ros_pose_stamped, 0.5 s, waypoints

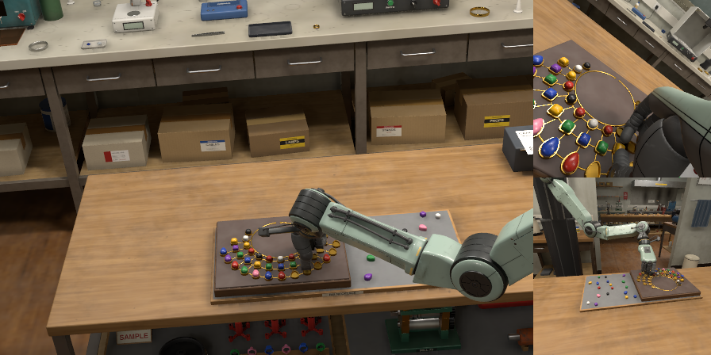R 664 355 45, 0 0 -100, 91 -41 0, 3, tips 22 41 129, 24 72 131, 8 53 80, -13 49 71. Camera -637 890 1216, 78 -28 -56, -38 -92 -7
pose: {position: {x: 0.6643, y: 0.3548, z: 0.0450}, orientation: {x: 0.838, y: 0.545, z: 0.000, w: 0.002}}
gripper: {position: 0.0025}
thumb: {thumb_x: 0.0222, thumb_y: 0.0406, thumb_z: 0.1287}
index: {index_x: 0.0244, index_y: 0.0717, index_z: 0.1306}
middle: {middle_x: 0.0082, middle_y: 0.0529, middle_z: 0.0802}
ring: {ring_x: -0.0135, ring_y: 0.0494, ring_z: 0.0711}

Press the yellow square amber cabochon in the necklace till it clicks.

pose: {position: {x: 0.6646, y: 0.3539, z: 0.0524}, orientation: {x: 0.838, y: 0.545, z: 0.000, w: 0.002}}
gripper: {position: 0.0000}
thumb: {thumb_x: 0.0223, thumb_y: 0.0452, thumb_z: 0.1287}
index: {index_x: 0.0245, index_y: 0.0674, index_z: 0.1307}
middle: {middle_x: 0.0082, middle_y: 0.0520, middle_z: 0.0897}
ring: {ring_x: -0.0135, ring_y: 0.0480, ring_z: 0.0799}
